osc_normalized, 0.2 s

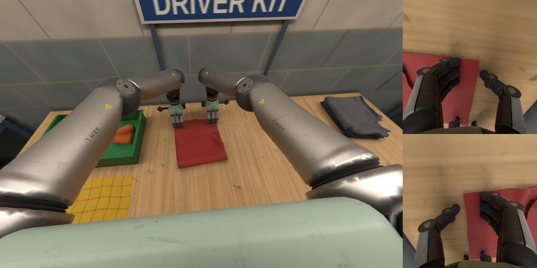R 681 -115 19, -6 -1 -100, -100 -7 6, 37, tips 0 -28 144, 23 27 147, 0 26 146, -23 27 147. L 667 87 20, -6 1 -100, 100 6 -6, 37, tips 0 28 145, 23 -26 147, 0 -27 147, -23 -27 147. Base. Head -5 55. Camera 127 -6 650, 57 -5 -82, -9 -100 0

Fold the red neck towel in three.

[-0.013, 0.001, -0.002, 0.002, 0.015, 0.000, 0.49, 0.000, 0.031, -0.012, 0.000, -0.008, -0.006, 0.000, -0.010, 0.001, 0.000, -0.007, -0.008, -0.014, 0.001, 0.000, 0.000, 0.000, 0.000, 0.55, 0.000, -0.032, -0.012, 0.000, 0.014, -0.006, 0.000, 0.014, -0.006, 0.000, 0.013, -0.006, 0.000, 0.000, 0.000, 0.000, 0.000]
